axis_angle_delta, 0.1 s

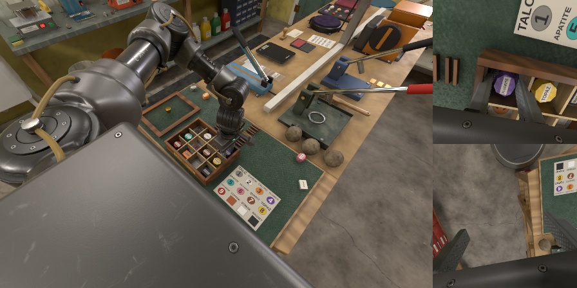R 326 -209 415, 0 0 -100, 0 100 0, 110. L 434 287 47, 0 0 -100, -100 5 0, 34. Base. Head 42 55. Camera 104 48 686, 42 38 -82, 67 -74 0

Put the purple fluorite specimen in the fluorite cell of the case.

right position: 0.0 0.0 0.0
left position: 0.0 0.0 1.2; rotation: 0.64 0.76 -0.10 0.1
base: 0.0 0.0 0.0
